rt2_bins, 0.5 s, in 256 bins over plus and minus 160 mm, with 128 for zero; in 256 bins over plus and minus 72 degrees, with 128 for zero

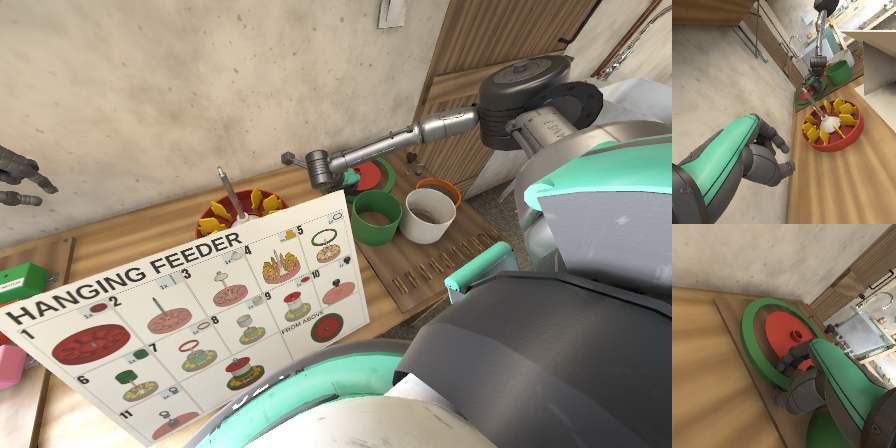R 487 -309 27, 5 -8 -100, 49 -87 9, 26, tips 15 26 124, 24 67 126, 6 67 125, -10 40 66, -22 39 59. L 557 231 240, 6 -34 -94, -16 93 -34, 5, tips 15 -33 125, 16 -61 126, 6 -44 75, -10 -40 66, -22 -39 60. Base. Head -31 50. Camera 89 -40 515, 50 -33 -80, -52 -85 3

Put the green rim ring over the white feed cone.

0 130 129 128 127 128 125 225 128 134 128 128 120 128 128 122 128 128 128 128 128 128 128 128 128 128 128 128 128 243 128 128 128 128 128 128 128 128 128 128 128 128 128 128 128 128 128 128 128 128
